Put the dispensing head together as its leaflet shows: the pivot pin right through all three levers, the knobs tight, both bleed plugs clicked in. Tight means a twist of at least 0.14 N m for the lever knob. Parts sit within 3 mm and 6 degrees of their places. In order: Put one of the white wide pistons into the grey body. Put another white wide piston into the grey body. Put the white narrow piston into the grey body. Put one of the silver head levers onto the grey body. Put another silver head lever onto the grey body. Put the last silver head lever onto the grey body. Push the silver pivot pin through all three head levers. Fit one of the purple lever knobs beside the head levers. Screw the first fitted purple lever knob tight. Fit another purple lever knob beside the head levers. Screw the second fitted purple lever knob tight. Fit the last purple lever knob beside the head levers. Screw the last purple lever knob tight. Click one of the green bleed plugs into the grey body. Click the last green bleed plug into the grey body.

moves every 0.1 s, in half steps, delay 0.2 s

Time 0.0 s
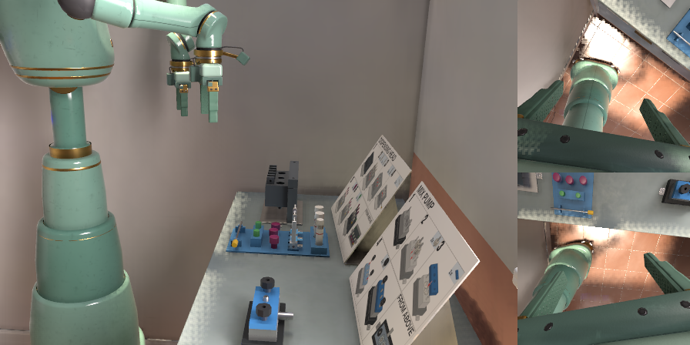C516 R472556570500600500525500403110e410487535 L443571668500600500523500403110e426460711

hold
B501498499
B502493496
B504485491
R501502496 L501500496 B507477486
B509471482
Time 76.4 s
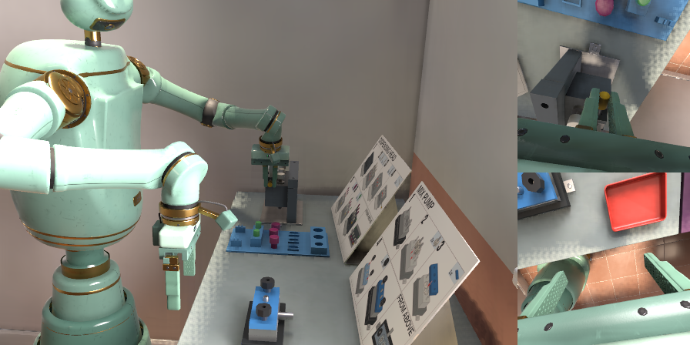C516 R469612457499600500491500400110e401547435 L514621638502597526401500510014e465572678

L501500510
hold
hold
hold
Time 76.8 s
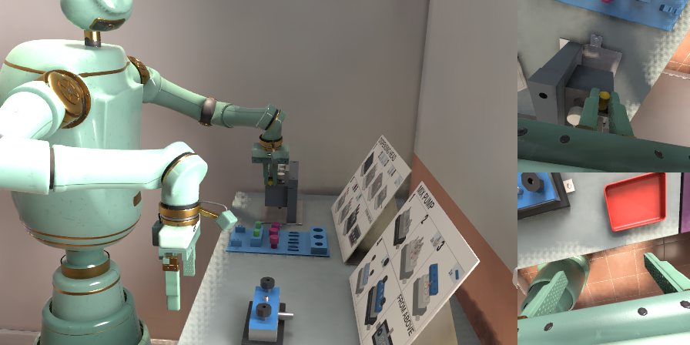C516 R469612457499600500491500400110e401547435 L514621641502597525401500511014e463572680

L500500503
hold
hold
hold
L500500503500500500516
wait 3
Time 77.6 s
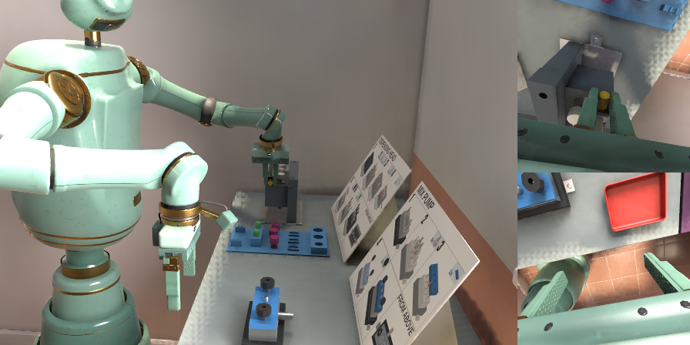C516 R469612457499600500491500400110e401547435 L514621641502597525401500511030e463572680

hold
hold
hold
L497488475500490500500
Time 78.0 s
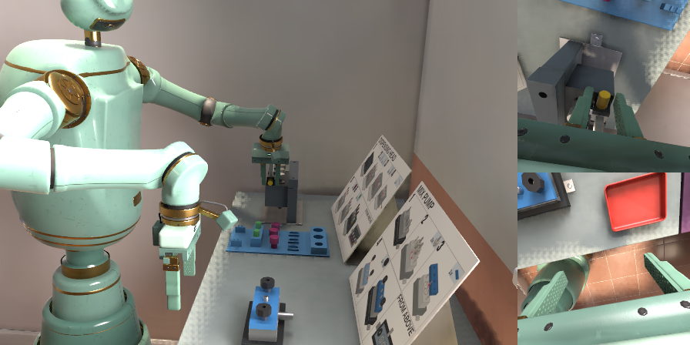C516 R469612457499600500491500400110e401547435 L514621641502597525401500511030e463572680

L496480448497474500508
L500494438493440499500
L503514441489406497500
L506526446487390496500
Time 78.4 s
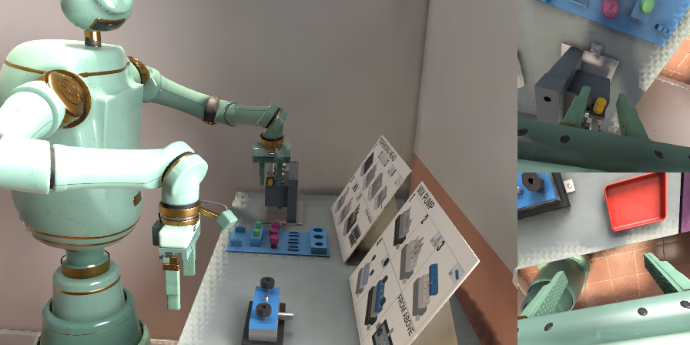C516 R469612457499600500491500400110e401547435 L514619632497597523401500488038e469569675

L509528449487384493500e512510475
L509530449490386490500e504518479
L507534451492386489500
L509536455494384486500
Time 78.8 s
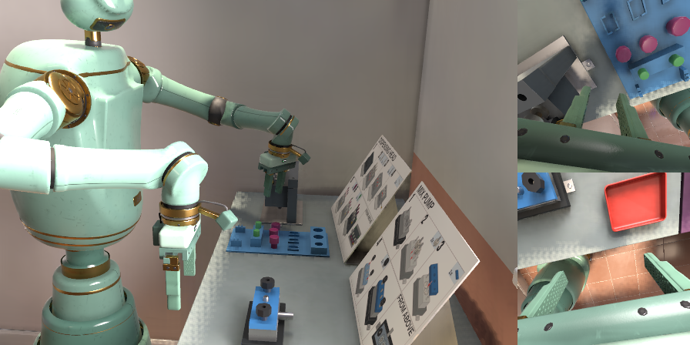C516 R469612457499600500491500400110e401547435 L516625621489599508443501418038e472570669

L509538463497386486500
L506542475500392486500
L503542486502402487500
L501526496501440493500
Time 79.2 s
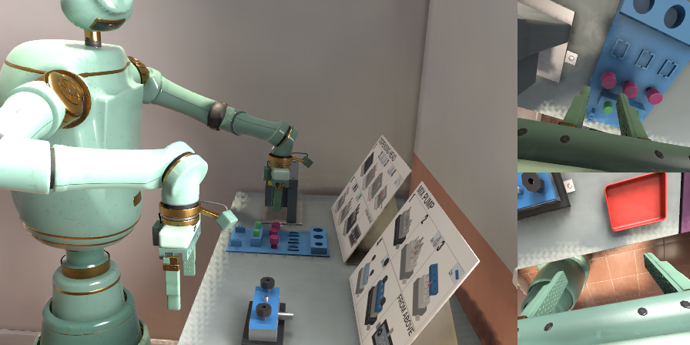C516 R469612457499600500491500400110e401547435 L518634613496600500524501403038e472573667

L500508500500480497500
hold
hold
L499518501500502497500
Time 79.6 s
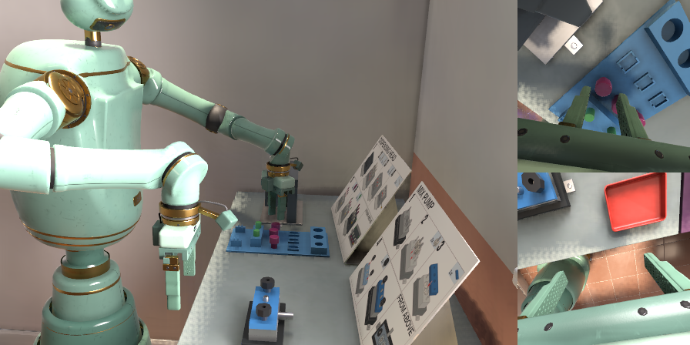C516 R469612457499600500491500400110e401547435 L518637612499600500549500413038e471575666

L499538501
L499542501
L500536500
L500520500
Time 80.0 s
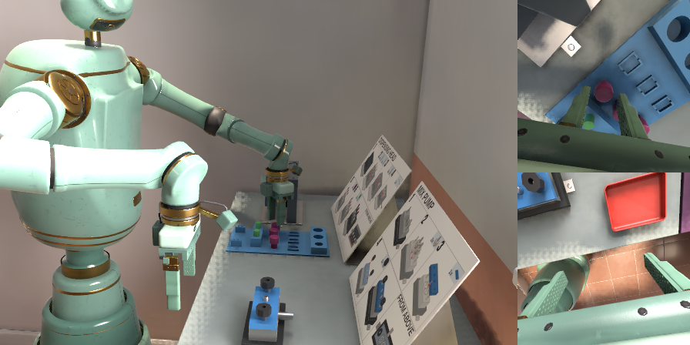C516 R469612457499600500491500400110e401547435 L518643612500600500549500413038e470578665

hold
L499500501
hold
hold
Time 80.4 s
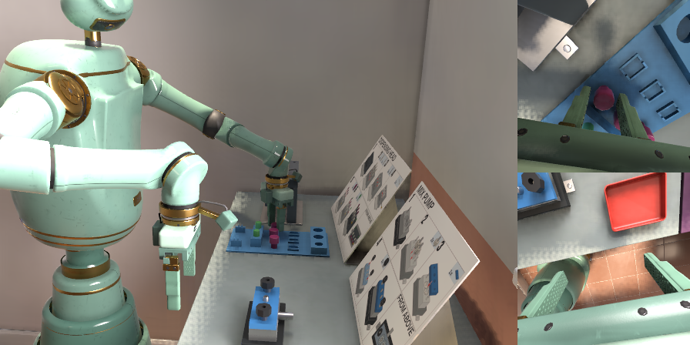C516 R469612457499600500491500400110e401547435 L518646612500600500549500413038e469579665

hold
L500498500501500499462
hold
hold
hold
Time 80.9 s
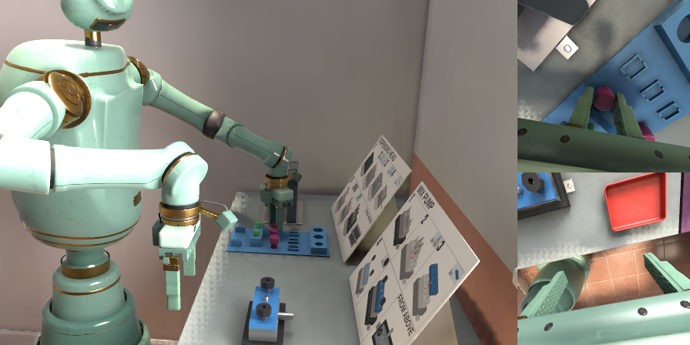C516 R469612457499600500491500400110e401547435 L518646612501600501548500413026e469579665

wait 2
L500472500500492500500
L499442501500484500500
L497420508499478501500
L496410518499474501500
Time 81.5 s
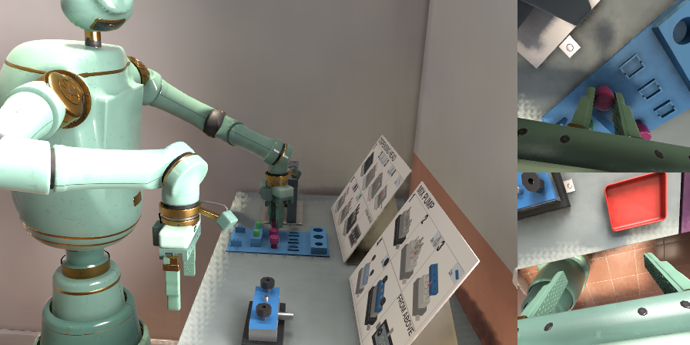C516 R469612457499600500491500400110e401547435 L518640612501600501553500416026e470576666

L496404530499470501500
L494400537500468503500
L493400541500468503500e497444537
L493400541501468501500e495444535
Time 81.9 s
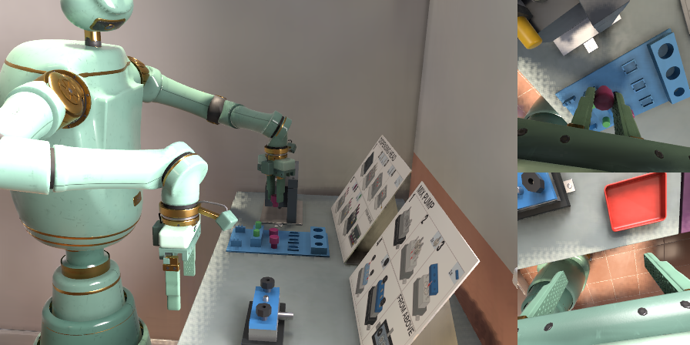C516 R469612457499600500491500400110e401547435 L517620618501600500570499429026e471565674

L493400541501468501500
L494404545500468503500
L497414559499466501500
L497428576499466501500
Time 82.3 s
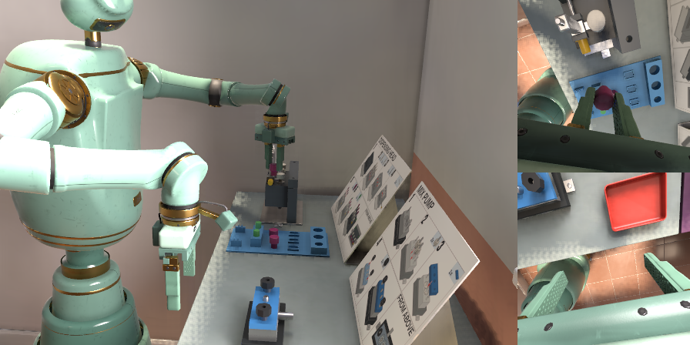C516 R469612457499600500491500400110e401547435 L516599627500600500585500447026e469553682

L498452592500466500500
L501474600500466500500
L503490603501466501500
L503496606501468501500
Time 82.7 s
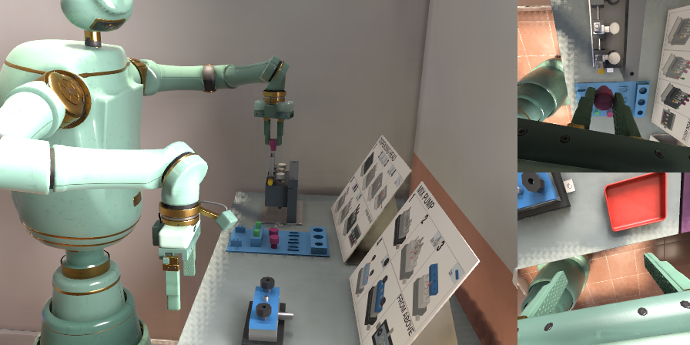C516 R469612457499600500491500400110e401547435 L516588646501600500596499471026e461545692

L503500606500470500500
L503502603500470500500
L502508582500474500500
L502514557501482499500
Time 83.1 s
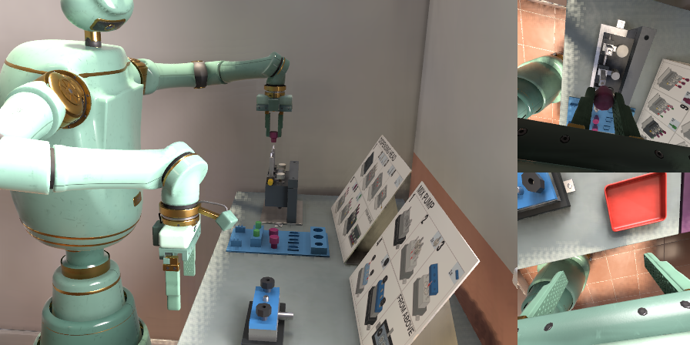C516 R469612457499600500491500400110e401547435 L517588668500600499600500494026e452543699

L501510530501490499500
hold
L499500501
L500500500
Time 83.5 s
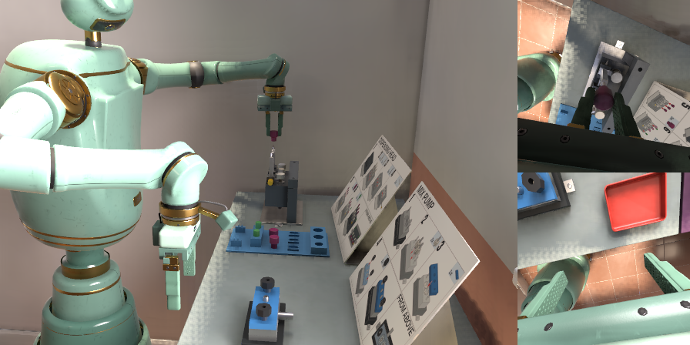C516 R469612457499600500491500400110e401547435 L518590676500600500600500503026e449544700

L500502500
L500508500501500501500
L500516503
L500518503
L499516501
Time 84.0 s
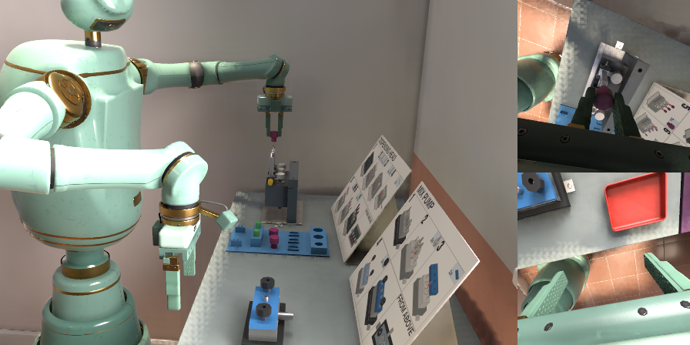C516 R469612457499600500491500400110e401547435 L518592676500600500600500503026e450544700

L499514501
L499512501
L500506500
hold
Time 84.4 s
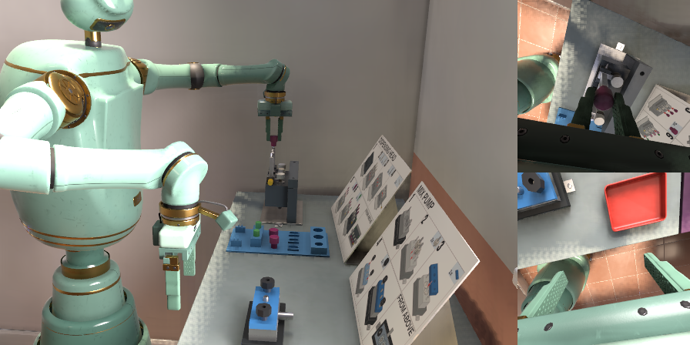C516 R469612457499600500491500400110e401547435 L518596677500600500600500503026e449545700

hold
L500502500501550499500
L500502500501600499500
L499502501500618500500
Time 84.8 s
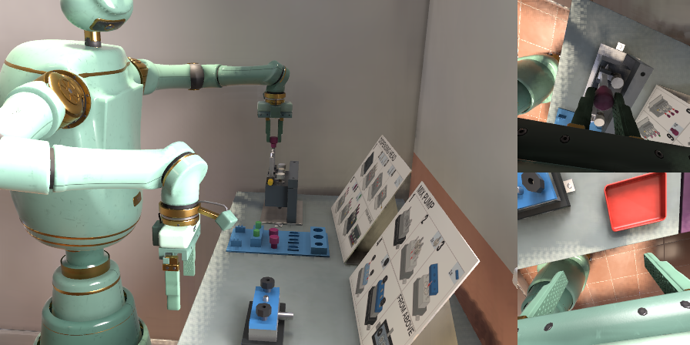C516 R469612457499600500491500400110e401547435 L518596677500600500599500489026e449546700

L499502501500618500500
L499502501501620499500
L500502500501622499500
L501502501503622500500
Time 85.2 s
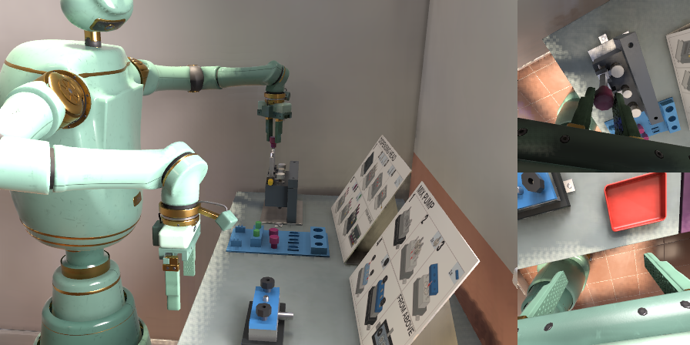C516 R469612457499600500491500400110e401547435 L518596677501600500555500416026e449548700

L500502503503620500500e501520496
L500502503501620499500
L500502503501620499500
L499502501503620500500
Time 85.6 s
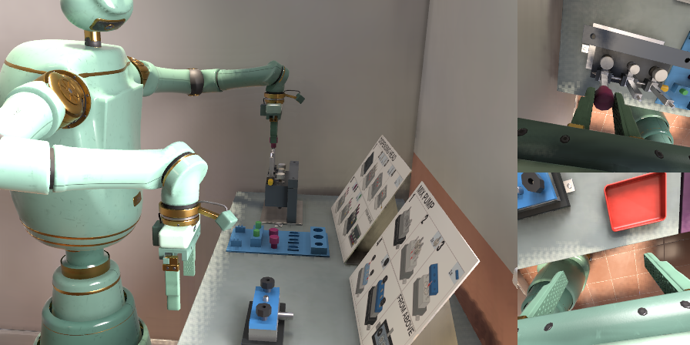C516 R469612457499600500491500400110e401547435 L518596677501600499468500405026e449551699

L499502501503620500500
L500502503501620499500
L500502503501620499500
L500502503501620499500
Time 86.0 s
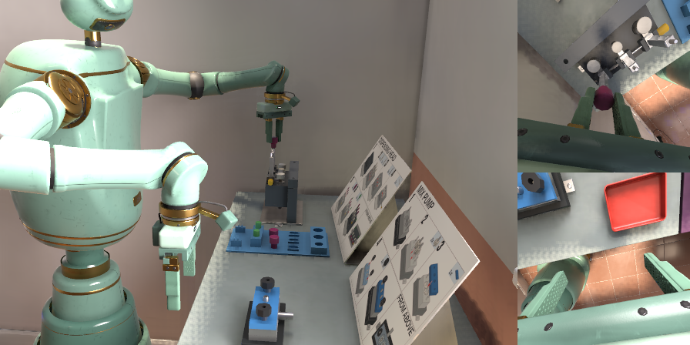C516 R469612457499600500491500400110e401547435 L518596676500600499406500466026e449554699

L500502503501620499500
L500502503501620499500
L499502501503620497500e504526490
L500502500503620497500
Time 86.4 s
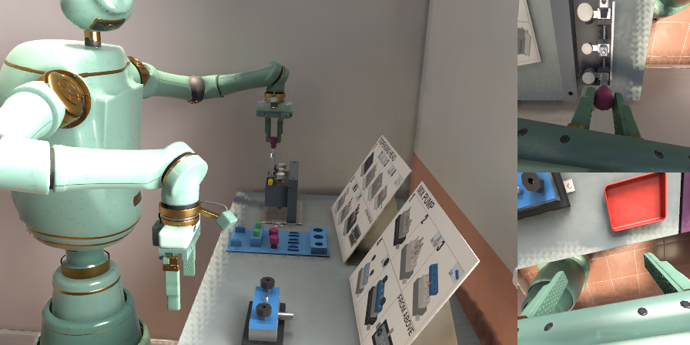C516 R469612457499600500491500400110e401547435 L518596677499600499415500552026e450557698

L501502501501620499500
L500502503500622500500
L499502501501620499500
L499502501501622499500e501510496
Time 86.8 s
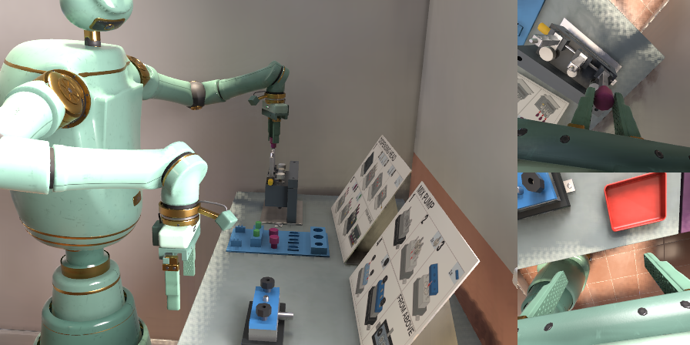C516 R469612457499600500491500400110e401547435 L518596677499600499487501599026e451562695

L499502501501614499500
L500502503500570500500
L501502501501516501510
L500502500501456501500
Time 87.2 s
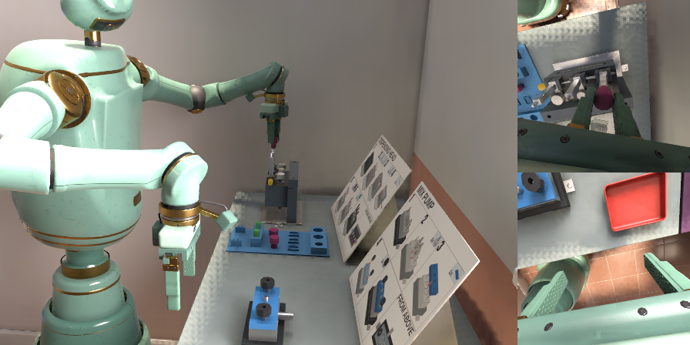C516 R469612457499600500491500400110e401547435 L518596677500600499558500581026e451564694

L500502500500408500500
L500498500500386500500
L499498501500384500500
L499498501500382500500
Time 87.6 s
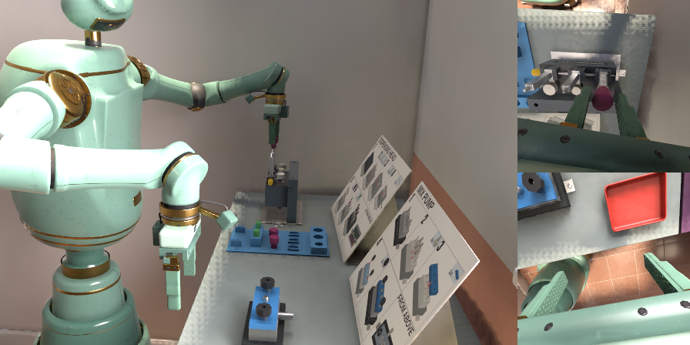C516 R469612457499600500491500400110e401547435 L518596677499600500506500600036e451560696

L500498500500382500500
L500498500500382500500
L499498499500384500500
L499498499500384500500
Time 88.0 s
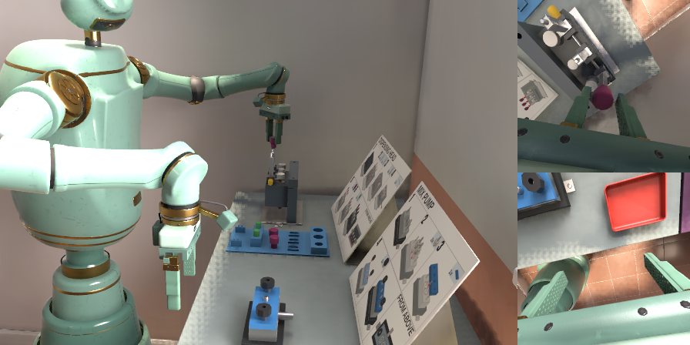C516 R469612457499600500491500400110e401547435 L518596677500600500427500569036e450556698

L500500500500384500500
L500500500500384500500
L500498500499384499500
L500498500499382499500
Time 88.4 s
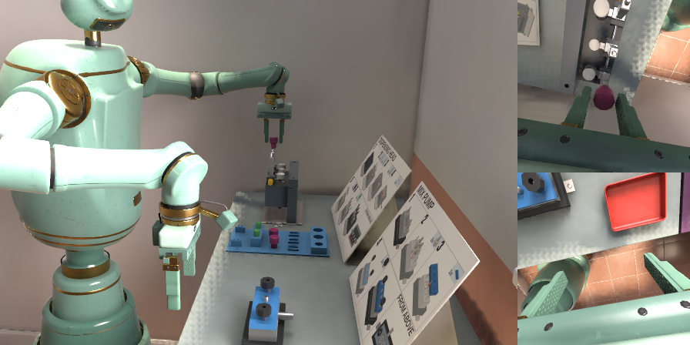C516 R469612457499600500491500400110e401547435 L518596677500600500401500488036e450552699

L499500501499382501500
L499500501499382501500
L499498499500384500500
L499498499500384500500
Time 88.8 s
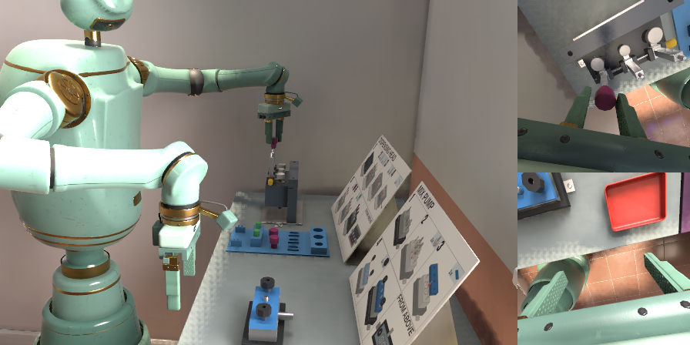C516 R469612457499600500491500400110e401547435 L518596677500600500446500416036e449550700

L500498500500382500500
L500500500500384500500
L499500501499384499500
L499498501499382499500
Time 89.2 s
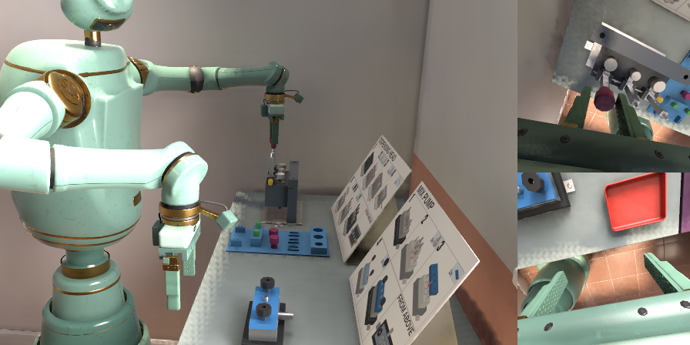C516 R469612457499600500491500400110e401547435 L518596677500600501530501405036e449547700

L499498499499392501500
L499500499499432501500
L500500500500476500500
hold
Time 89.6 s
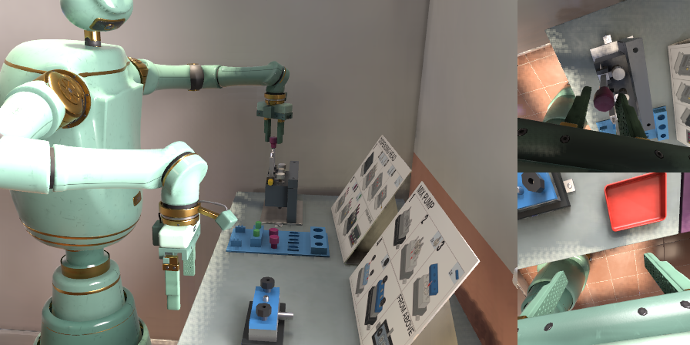C516 R469612457499600500491500400110e401547435 L518596677500600500586501449036e449546700

hold
L499498501500500500464
hold
hold
hold
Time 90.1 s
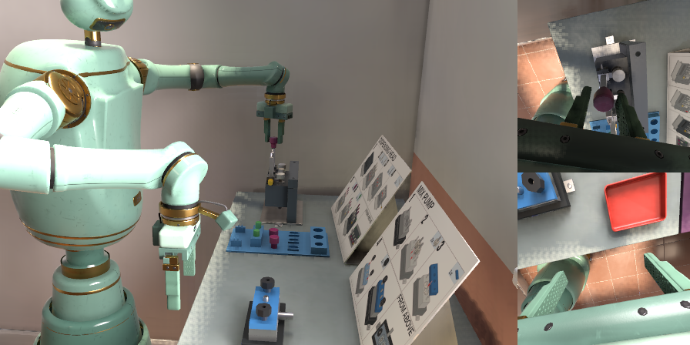C516 R469612457499600500491500400110e401547435 L518596677500600501587501451027e449546700

L500500500500508500500
L500500500500550500500
L500500500500596500500
L500500500501616499500
